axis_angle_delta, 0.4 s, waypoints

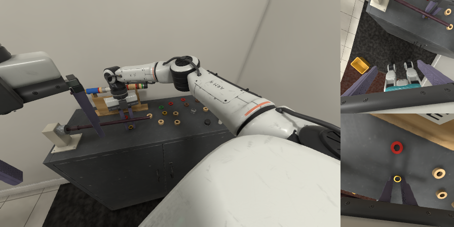R 571 -202 14, -18 6 -98, -33 -94 0, 23. L 372 4 249, 0 0 -100, 0 -100 0, 128. Head -44 40. Camera 130 -59 455, 54 -53 -65, -70 -72 0

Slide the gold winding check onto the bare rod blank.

right position: 3.1 -3.2 4.2; rotation: 0.39 -0.80 0.46 15.8; gripper: 0.1
left position: 0.0 0.0 0.0
head: 0.1 0.0
